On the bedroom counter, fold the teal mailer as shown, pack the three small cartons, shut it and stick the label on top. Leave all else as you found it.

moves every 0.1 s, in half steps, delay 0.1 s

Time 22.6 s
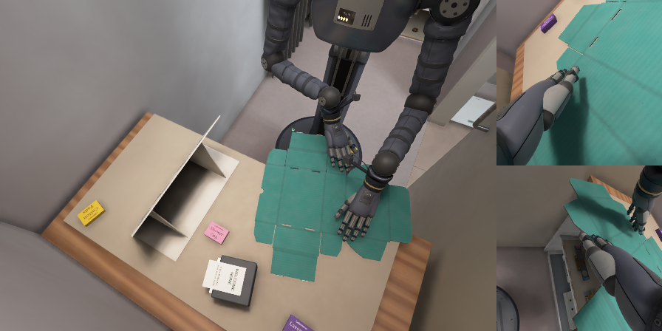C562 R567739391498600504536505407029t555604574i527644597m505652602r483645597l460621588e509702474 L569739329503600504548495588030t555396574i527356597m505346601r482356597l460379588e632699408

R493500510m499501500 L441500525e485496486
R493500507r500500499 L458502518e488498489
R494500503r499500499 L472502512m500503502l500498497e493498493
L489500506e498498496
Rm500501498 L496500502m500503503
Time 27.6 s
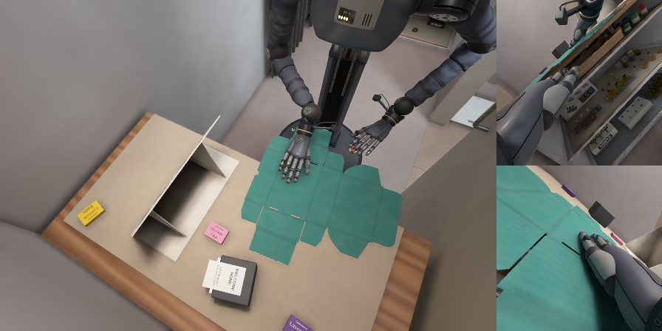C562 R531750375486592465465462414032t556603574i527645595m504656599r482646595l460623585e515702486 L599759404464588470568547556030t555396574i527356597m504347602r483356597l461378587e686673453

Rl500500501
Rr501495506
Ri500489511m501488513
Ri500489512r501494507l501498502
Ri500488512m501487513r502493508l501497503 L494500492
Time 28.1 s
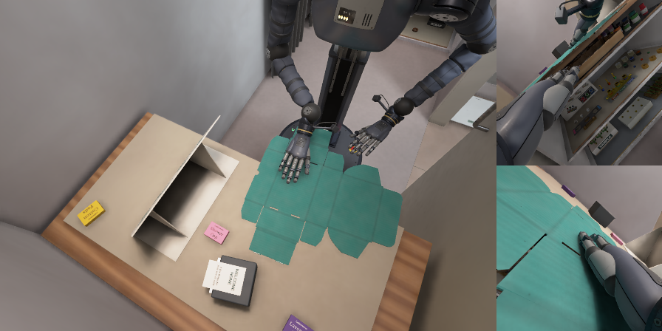C562 R531750375486592465465462414032t556603574i527645595m504656600r482646595l460623585e515702486 L599759403464588470568547556030t555396574i527356597m504347602r483356597l461378587e686674453

Rr502493509l501498502 L487498485
Rr502492509l500500499 L475496468
R500532508m501486513r502491510 L463494452
R500532508517500494500i499488511m501485514l500501499 L458492439
L458492434
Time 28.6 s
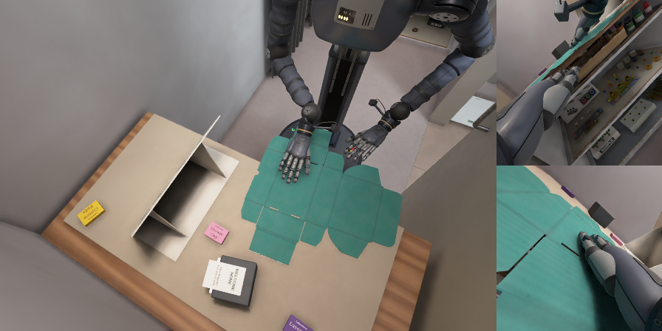C562 R530750374486592464465461415030t556603574i527643597m504654601r482645598l460623585e515702486 L591758394464588470568547556030t555396574i527356597m504347602r483356597l461378587e680679452

L462494432
Rm500485513r501492508 L466498433
Ri499489511 L471496437
L477490443500498500500
Rm501484514 L483480457
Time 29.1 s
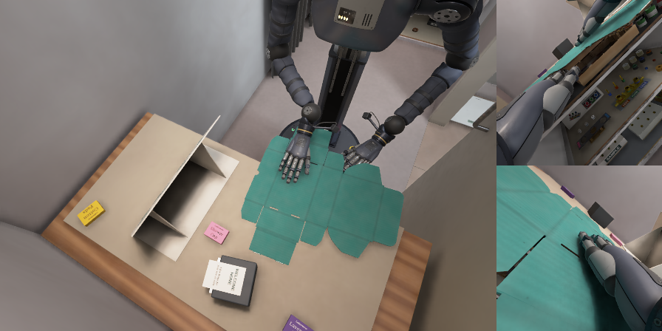C562 R531750374485592464465461415029t556603574i527643597m504653602r482644598l460623585e515702486 L583756377464588470568547556030t555396574i527356597m505347602r483356597l461378587e672688447

Ri500490510r502492507 L489468471501500499500
L494458480503504497500
Rm501484515r502493507 L494450483503508497500e495502512
Rr502492508 L487444482504512496500e494504503
L480440484505516494500i500498497e495506487
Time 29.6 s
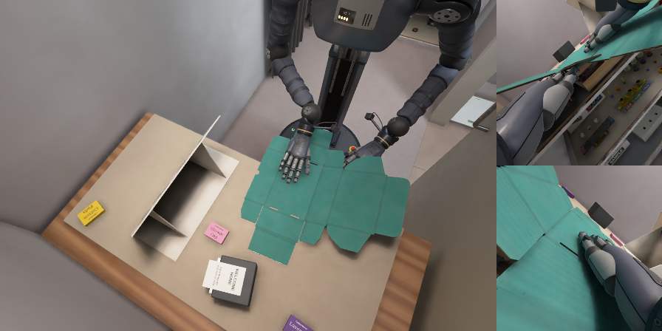C562 R531750374486592464465461415030t556603574i527643597m504653602r482644598l460623585e515703486 L581746372466590475573543553028t555396574i527361601m505347602r483356597l461378587e669689449

Ri499490510m501485515 L471438484507518493500t503501500i500497497
Rm501485514 L463442484507520490500i501496495
L456452486509518487500i502494494
Ri499490509 L447462486511514485500l499499499
L440474491508510486500t497498500i503493492l499498498
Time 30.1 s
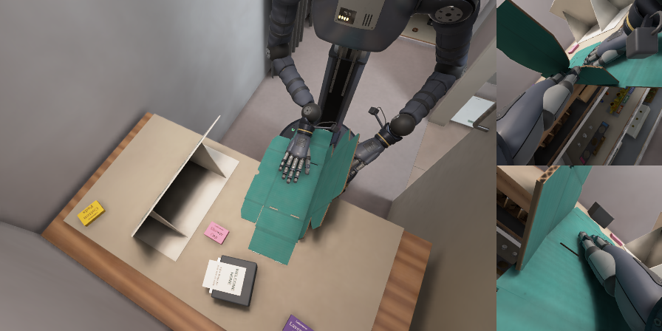C562 R531750374486592464465461415030t556603574i527643597m504653602r482644598l460623585e515703486 L572732369473595486585530544029t558397574i525360601m505347602r483356597l461378586e662695439

L440484496508506486500t498499500i504494493
L445494503508502486500t498499500i504495493l500498498
Rm501485514 L455500507505502488500i504495494
L472500504504502493500l500499498
L493500499i503496494l500500499
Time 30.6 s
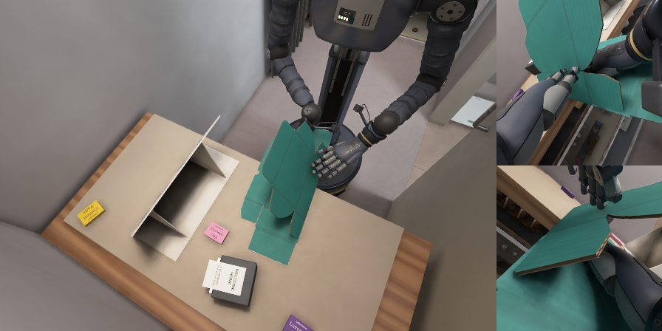C562 R531750374486592464465461415030t556603574i527643597m504653602r483644598l460623585e515703486 L561730370484598492589518543032t556396574i527353592m505347602r483356597l460376584e649700434

L512498492i502500499l500501501
Rr501492509 L528494485499500501500
L535496483i501501500e528490499
Rr501493508 L535498483i501501500e528490499
L532502483500500500500i501501501e528490496
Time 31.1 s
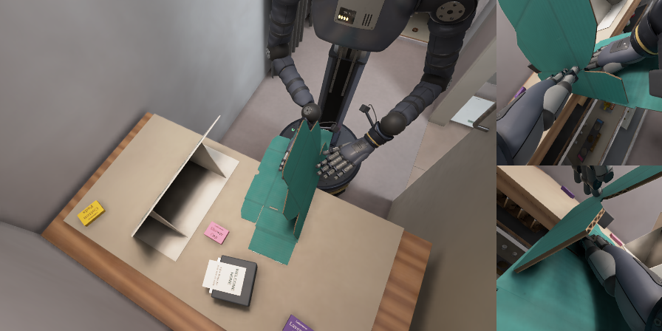C562 R531750374485592464465461415030t556603574i527643597m504653602r482645598l460623585e515702486 L568728367483598492588519543030t556396574i528355596m505347602r483356597l460377585e654698433

Rr501493507 L531506485i501499497
Rr501492508 L526512489500502500500i500501500
Ri499491510 L524514492499502501500i501497494
Rr501493507 L523518496500500503500i501498494
Ri499491509 L521520498500500503500
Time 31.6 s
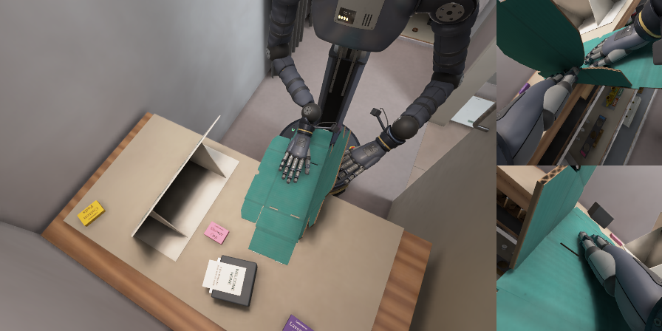C562 R531750374485592464465461415030t556603574i527643597m504653602r482645598l460623585e515703486 L575731365480598491588522543031t556396574i526354594m505347602r483356597l460377585e662695433

Ri499492508 L521520501497500503500i502500496
L521522503i502500498
Ri499491509 L520522508499500501500i501500500
L520520513499498504500i501500501
L519520523499494504500i500502504
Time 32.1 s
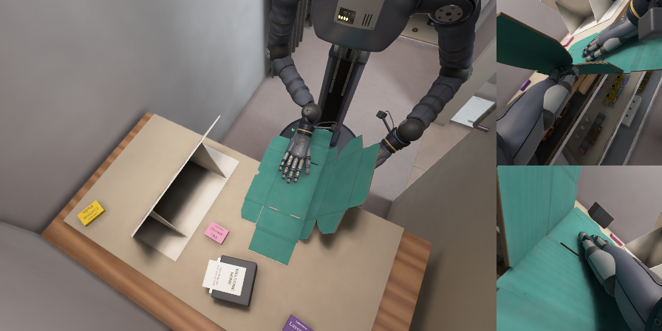C562 R531750374486592464465461415030t556603574i527643597m504654602r482645598l460623585e515703486 L582736367477597489587526543031t556396574i528354591m505347602r483356597l460377585e669691437

Ri499492508 L517520538497490503500i499502505
Rr502493507 L515518552497486503500e497486582
Rm501484515 L515514563499484501500i499502504e489482599
L515508577500482500500i500501502e483472612
L516502589501480499500e476458623
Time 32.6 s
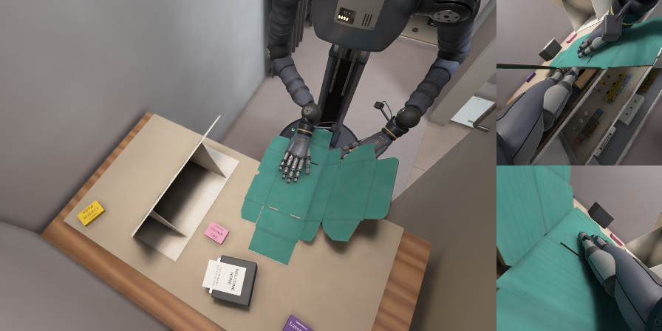C562 R531750374486592464465461415030t556603574i527643597m504654601r482645597l460623585e515703486 L587740383476596484579529554030t556396574i527356597m504347602r483356597l460377585e668686461

L515500593503480497500
L515500590503482497500e485438601
L511500576503486497500e500442571
Ri499491508r501493507 L506500552501490499500e497458547
L502500527501494499500e494476530
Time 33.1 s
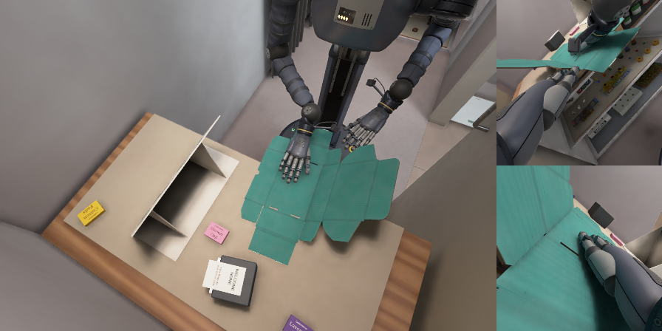C562 R531750375486592464465461415030t556603574i527643597m504654601r483645597l460623585e515703486 L591739405481596482570526566030t556396574i527356597m504347602r483356597l460377585e665671485

L500502508
Ri499491509m501483515 L499502499
hold
Rr501494507
R499514510
R499482510m500483516
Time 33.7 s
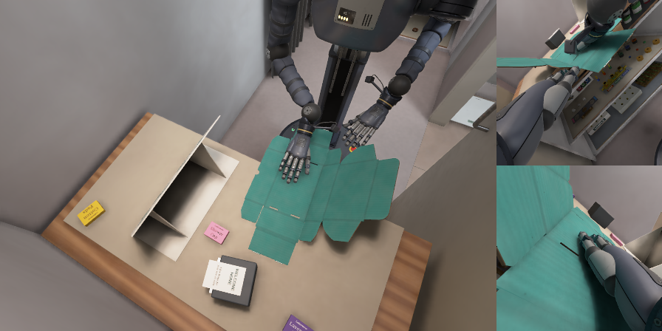C562 R531750375486592464465462415030t556603574i527643597m505653602r483645598l460623585e515703487 L591739406481597482570526567030t556396574i527356597m504347602r483356597l460377585e664670487

R499452507i499492508
R500432503i499497504r500499500e484498491
R502440510i500505495m500499501r499504495
R504470525i501507493m500512489r499506494
R503494547501498499500m500515486r499505495
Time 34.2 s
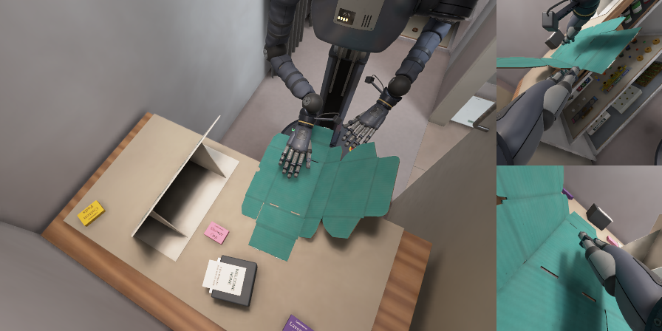C562 R531736377488595471464468412020t556603574i526638603m505639616r483641601l460623585e512702488 L591739406481597482570526567030t556396574i527356597m504347602r483356597l460377585e664670487

R505502568500496500500i500504495
R505502562t499501500m500505494 Le507498496
R503502532i500502498m500502498 Le521500484
R502502507 Le532500475
Le534502472
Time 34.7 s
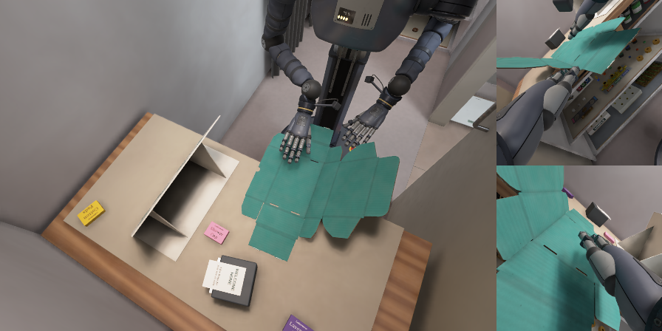C562 R532736390489595470465468412029t556604574i527644596m505653602r482645597l460623585e510700499 L591739406482597482570526567030t556396574i527356597m504347602r483356597l460377585e668670484

Le532500472
Le530500471
Le530500471
Le529502469
Le527500468
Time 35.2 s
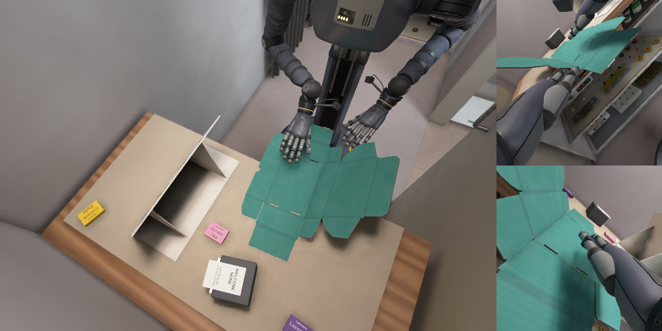C562 R532736390489595471465469412029t555604574i527644596m505653602r482645597l460623585e510700499 L591739406482597482570526567030t556396574i527356597m504347602r483356597l460377585e676670475

L500500500e527500465
Le527500462
Le527500459
Le527500457
Le528500452
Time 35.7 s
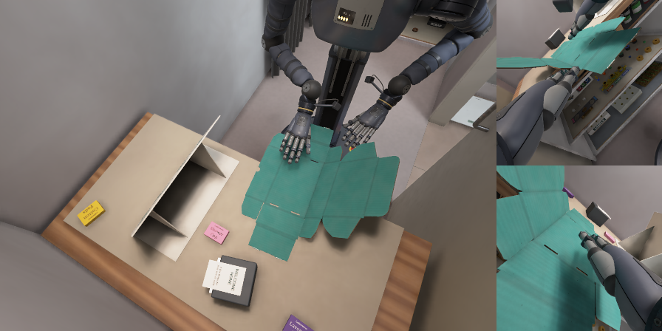C562 R532736390489595471465469412029t555604574i527644596m505653602r482645597l460623585e510700499 L591739406481597482570526567030t556396574i527356597m504347602r483356597l460377585e684670465

Le526500448
Le526498442
Le523498437
Le522500433
Le519500430
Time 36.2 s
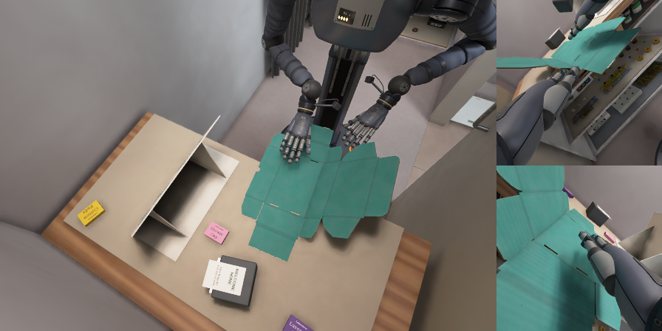C562 R532736390489595471465469412029t555604574i527644596m505653602r482645597l460623585e510700499 L591739406482597482570526567030t556396574i527356597m504347602r483356597l460377585e690670448

Le514498426
Le510496425
Le506498426
Le502498428
Le497496429
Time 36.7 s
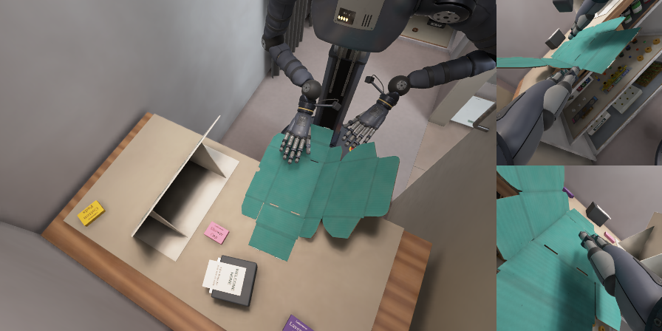C562 R532737390489595471465469412029t555604574i527644596m505653602r482645597l460623585e510700499 L591739406481597482570526567030t556396574i527356597m504347602r483356597l460377585e692669428

Le493496434
R500500503 Le491498439
R498502534499496501500 Le493498461
R498506572499492501500 L499500499500500500500
R495508588496488502500e453460582 L492500506503496500500
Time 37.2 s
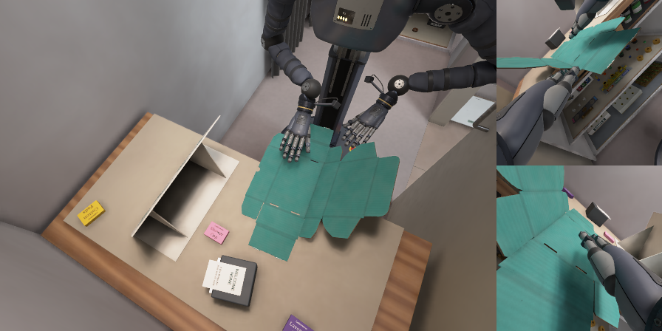C562 R531737395489595470468468411029t555604574i527644596m505653602r482645597l460623585e508697506 L590739406482597482570526567030t556396574i527356597m504347602r483356597l460377585e691669416

R486510588497486503500e442452577 L479496516504492498500
R481510573497486503500 L467492524503492497500
R482510554496488502500 L461492524503490497500
R486510544499490501500 L461494524504490496500
R487508543500490503500 L463494523504490496500
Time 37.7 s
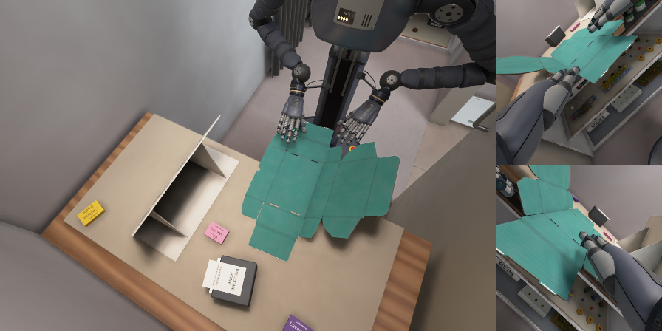C562 R528739415491593465479464409029t555604574i527644596m505653602r482645597l460623585e496685522 L583738411485597484565522573030t556396574i527356597m504347602r483356597l460377585e684679423

R482510552497488503500 L447492525504486496500e443554537
R474516566494484503500 L427492528506482497500e417568548
R470526568493482502500 L414492521506480497500e404568553
R468534558494482500500e461454521 L414492513504482496500e398558547
R470540544496482499500e465468506 L422494499503484497500e405544535
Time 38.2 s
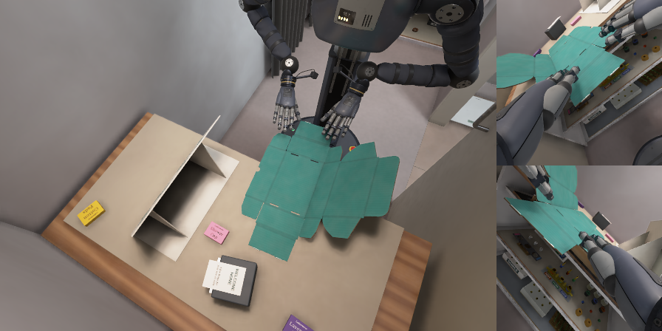C562 R522744431494592460493460409029t555604574i527644596m505653602r482645597l460623585e485672532 L565736418491599486553516583030t556396574i527356597m504347602r483356597l460377585e661695436

R471544531494484497500e469480495 L432498488501486499500e416532523
R474544522493486496500e471492484 L441500484500488500500
R474542517493488496500 L450502478499490501500
R476538514494490497500 L455506458496492502500
R482532511496490499500 L457510432493494504500
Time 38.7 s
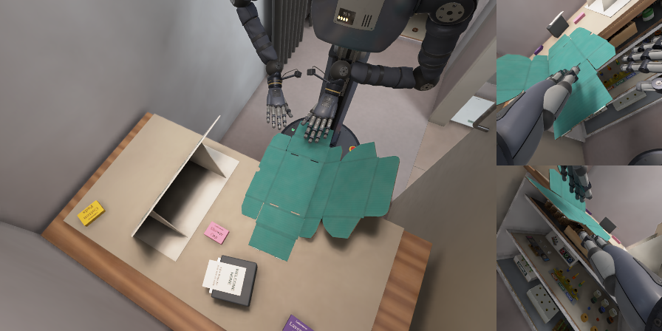C562 R515756438502589455505455411029t555604574i527644596m505653602r482645597l460623585e477669527 L548736414493599486543516589030t556396574i527356597m504347602r483356597l460377585e642701439

R489520506497494497500 L460512414490496505500e464508456
R494508500499498499500 L465512405489496506500e467504447
R500502500 L467512404489496506500e471502449
L467514406489496506500e470500453
L473520417490498505500e475500460
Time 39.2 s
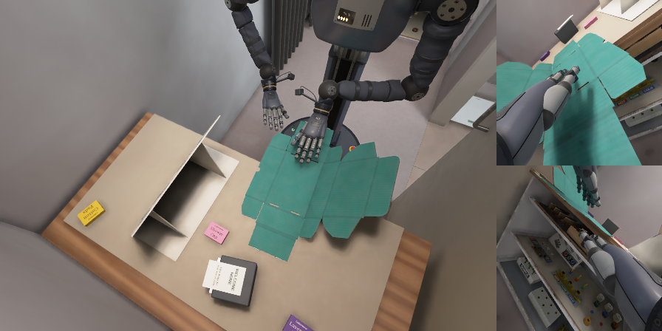C562 R513759439504588453508453412029t555604574i527644596m505653602r482645597l460623585e475669525 L538739389490597476539526589030t556396574i527356597m504347602r483356597l460377585e632703426

L481526436493498504500e480498468
L490532458
L498536476
L502540486
L504540490
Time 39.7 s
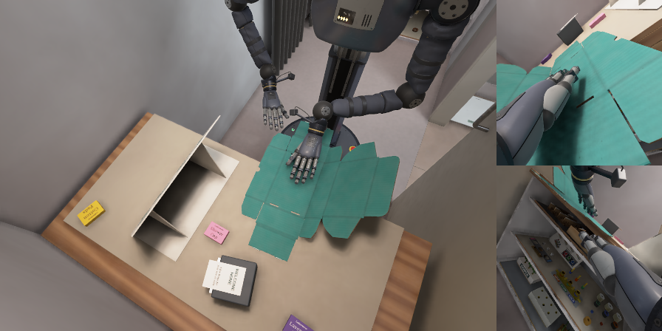C562 R513759439504588453508453412029t555604574i527644596m505653602r482645597l460623585e475669525 L534748375488595472537530588030t556396574i527356597m505346601r483355597l460377585e629702421

L505536494m500502503r500500501
L506534497503500497500m500503504r500503505
L506532497i499505506
Lm499505506r499504505l500502502
Li499506507m499506507r499504506
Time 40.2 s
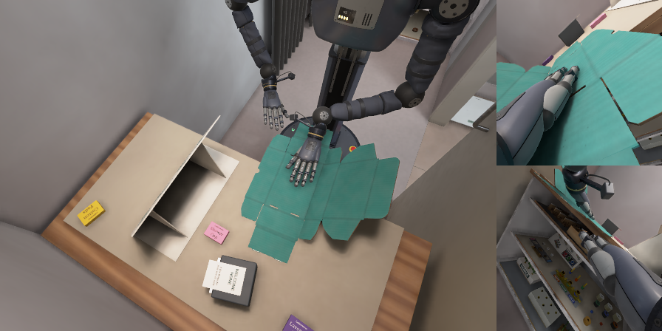C562 R513759439504588453508453412029t555604574i527644596m505653602r482645597l460623585e475670525 L533751374485593466536537586033t555395573i527352592m505342596r483351592l460375583e629702421

Lt500501502m499506508r499505506l500503504
Li500506507m500506508
Li500506507m500507509r499506507l500504504
Li500506508m500509510r500507508
R497502494 Li500506508m500509511
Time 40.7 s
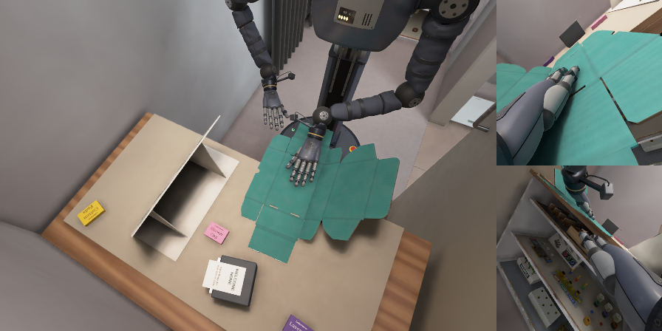C562 R513759439504588453508453412029t555604574i527644596m505653602r482645597l460623585e475670525 L533751373485593465536538585033t555396574i527354593m504343597r482352594l460377584e629702421

Li500507509m500510511r500507507l501503503
Li499509509m500511512r500507507l501502503
R500500497 Lm500511512r499506505
Lr499507506
R500500494 Li500508508m500511511r499505504
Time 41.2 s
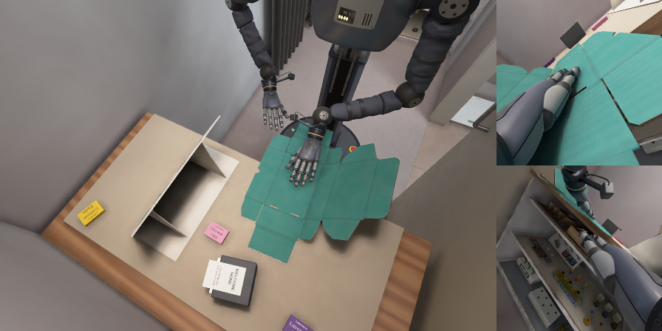C562 R513759439504588453508453412029t555604574i527644596m505653602r482645597l460623585e475670525 L533750373485592464536539585031t555396575i527356595m504345600r482354597l460378586e629702421

R498498487 Lt500500499r500505504
R498496473 Li500508509r499503502
R495494452 Lm500512512r499504502l500501501
R491492437 Lr499502500
R486492427 Li499509509r499501499l500500501
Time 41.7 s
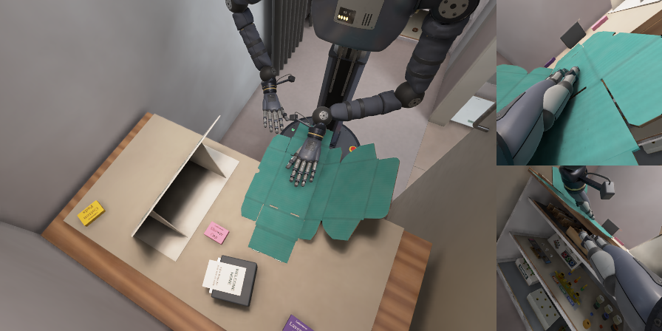C562 R512758432504588453508453412029t555604574i527644596m505653602r482645597l460623585e476673522 L533750373485592464536538585031t555396574i527355595m504345600r482354596l460378586e629702421

R482494423 Li499510510m500513513r499502500
R478498427 Lm500514514r500505503l501501501
R475496433 Li499511511r500503503l501501501
R477492440e514522483 Lm500515515
R480486451e518520492 Li499511512r500502504
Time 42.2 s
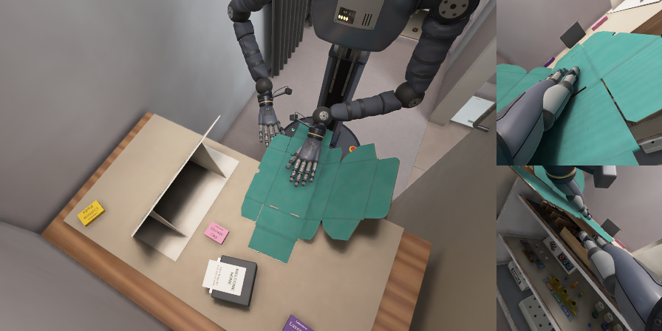C562 R507757413504588453508453412029t555604574i527644597m505653602r482645597l460623585e478680516 L533750373485592465536538585031t555396574i527355595m504345599r482355594l460377585e629702421

R486476468503500500500e513508504 Lm500516516
R489466479503498500500 Li500512512r501503504
R491458481503494500500m499501498 Li500511512m500517516r501503504
R492452476504490501500 Lm500517516r501503505
R496452475509486503500i499502497m499502497 Li499512512
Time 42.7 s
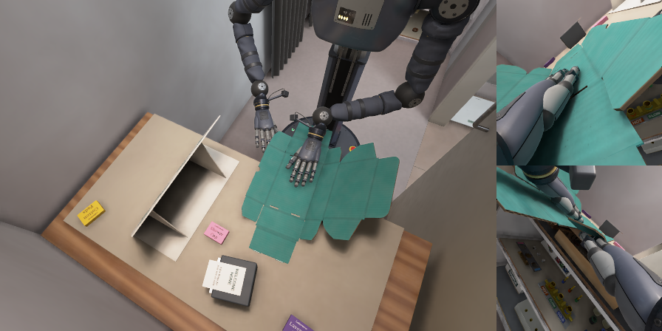C562 R504749406506589456511455411026t555604574i527639601m504652603r482645597l460623585e471676512 L533750373485592465536538585031t555396574i527355595m504345600r482354595l461377585e629702421

R500454473511482502500i500506493 Li499511511m500518517
R505456469513482501500m500501500 Lr501504505l500501500
R510460466514484502500t501500500i502509490m500500501
R511466464516486504500i502508492 Li500511511m501518517
R517474461516488504500i503508491m500499500 Li501512511r502504505l500502501
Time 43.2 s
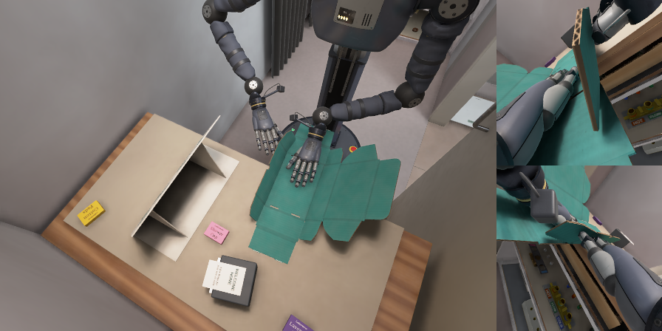C562 R505738400509594467526466409028t556604575i524639601m504654601r482645597l460623585e452661492 L533750373485592464535539585031t555396574i526356596m503346601r481354596l461378585e629702421

R524482460517490505500t501500500i504507491m500499500 Lm501519517l500501501
R526488464519494506500t499500500i505503496 Lr502505505
R520494475517498505500i505501498 Lr502504505
R508498488512498505500t497501500i505504493 Lm502519517r503504505
R492498500506498503500t498501500i504501497
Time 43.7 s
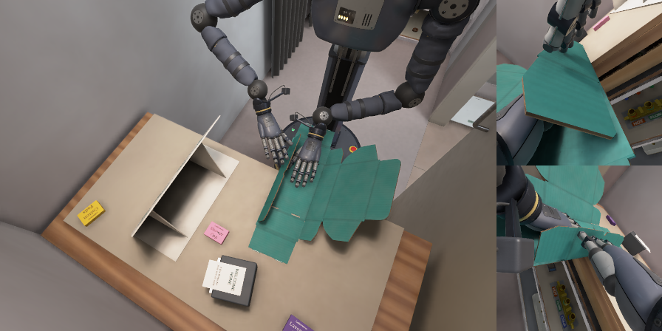C562 R510734392507598481531480407029t557603574i526643598m504653602r482645597l460623585e448656475 L533750373485592464535539585030t555396574i526357597m504346601r482355597l461379586e629702421

R478498506t498501500i504505492 Lr503503503
R472498509500500500500t501500500 Li501511511l499500500
R472502509i503501497
R476504508i502503494 Lr502505505
R479506505t501500500i502500497 Ll500499500
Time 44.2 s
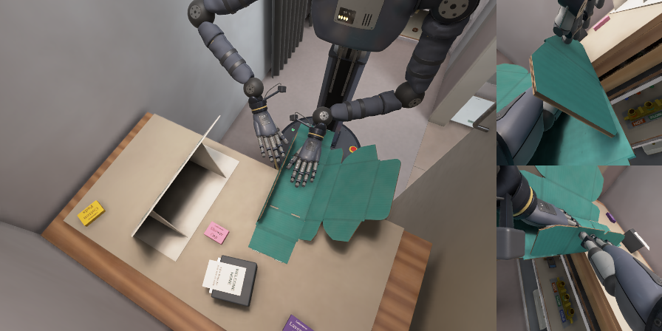C562 R504733395506598482532481407030t556604574i528645596m504653602r482645597l460623585e447652480 L533750373484592464535539585030t555396574i527357597m504346601r482355597l460378586e629702421

R483508503500498500500
R485508502t501500500i501501495 Li501511510m501519517
R486508501t499500500i500500497
R489508500i500502497 Lm501520517
R490508502i500501499
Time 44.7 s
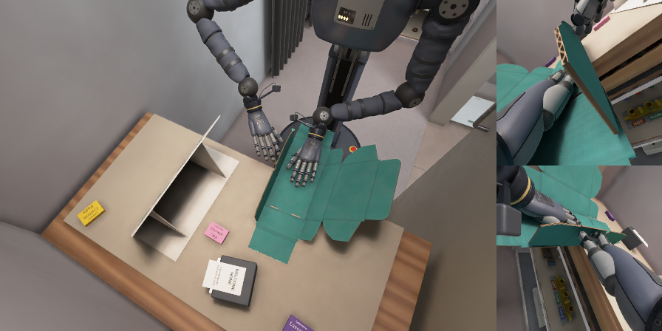C562 R500734396507598482532480407030t556604574i528645591m504653602r482645597l460623585e446651482 L533750373484592464535539585030t555396574i527357597m504346601r482355597l460377586e629702421

R492508500i500501500 Ll500500499
R492508500i500500502 Lr502505505
R493506499
R494504497i500499502 Li501511511r502505506
R494504497i500499502 Lr502505506
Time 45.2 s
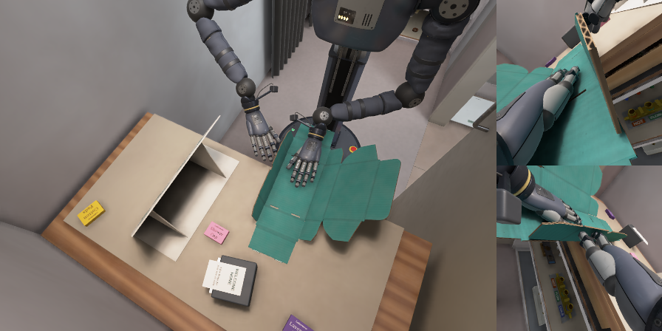C562 R498736397507598482532480407031t556604574i528646592m504653602r482645597l460623585e446651483 L533750373484592464535539585029t555396574i527357597m504347602r482355597l460378585e629702421

R497504497i500499502
Ri500499502 Li501510510
Ri500499502 Lm501519517
hold
hold
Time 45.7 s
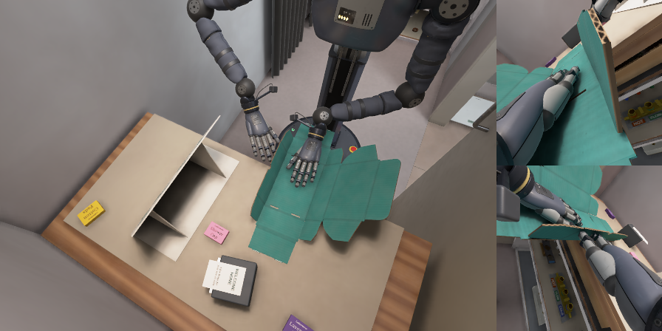C562 R498736397506598482532480407030t556604574i527644595m504653602r482645597l460623585e446651483 L533750373484592464535539585030t555396574i527357597m504347602r482355597l460378585e629702421

Ri500499501
Rt502499500i500498502 Lm501520518
Rt517484510i499491510m500495505r501498502
Rt522456528i497480519m500482515r502490510l501497503 Li500510510
Rt504426543i495471522m500470518r503478517l504495507
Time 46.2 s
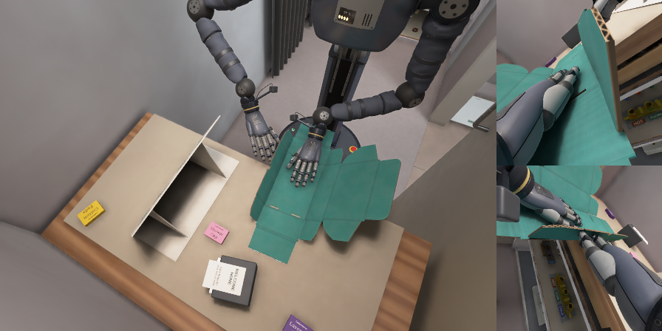C562 R498736397507598482532480407033t565597579i526639602m504650605r483644599l460623585e446651483 L533750373484592464535539585030t555396574i527357597m504346602r482355597l460378585e629702421

Rt462410542i496472518m500468516r504475518l508488512 Li500510509
Rt445429525i497481510m500475510r503474514l509487512
Rt452458507m500482504r502482508
Rt475478497m500490502l503496503
Rt489489497l502495503 Lm501520517
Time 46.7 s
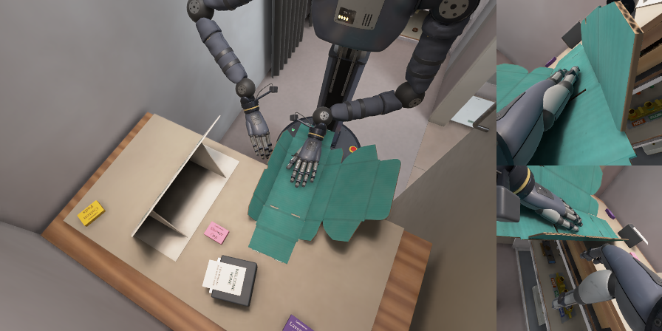C562 R498736397506598482533481407096t522496626i521607624m504609625r487609621l470608599e446651482 L533750373484592464535539585030t555396574i527357597m504346602r482355597l460378585e629702421

R499496507499500501500t495502499i500495501m500494500r500494500l502493504 Li500510510
R504486525497500503500
R506474549495498506500i500494501m500495500r500495500
R510464572490498507500t500502500m500499500r500496500l500497502e498468569
R513454580492496509500t500499500i500497500m500496500l500496502e498456569
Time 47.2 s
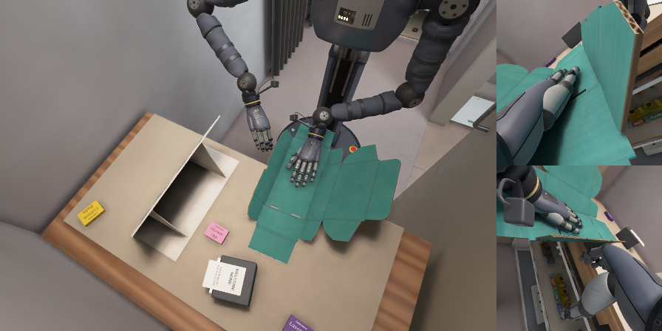C562 R499731405503598478534478408090t515496624i521600625m504601625r487602622l472601604e446647493 L533750373484592464535539585030t555396574i527357597m504347602r482355597l460378585e629702421

R514450567495492509500t500499500l500496502 Li501509510
R511452541499490510500l500499501
R509458505503488508500l500499501
R506464481507486507500l500501500 Li500511510m501520518
R505466474509486508500 Li500512511
